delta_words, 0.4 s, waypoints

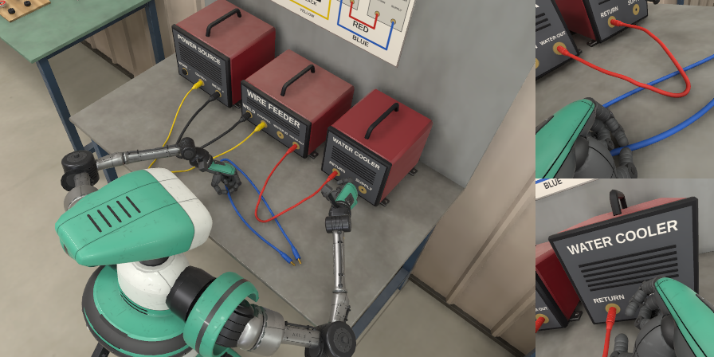R 233 1295 977, -36 58 73, 83 -14 53, 14, tips 17 27 106, 17 67 108, 6 44 74, -10 40 66, -22 40 59. L -107 1385 1006, 13 91 -39, -92 -4 -38, 0, tips 18 -36 107, 19 -53 108, 6 -44 70, -10 -40 62, -21 -40 56. Base. Camera 1398, 1 79 61, 100 -2 0

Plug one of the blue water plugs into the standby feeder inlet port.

R right 0 open 1t500501501i500500500m500500500r500500500l500500499 L left 42 down 3 near 65 ccw 3t501490495i502509494m500500495r500499496l500500497 B500500500
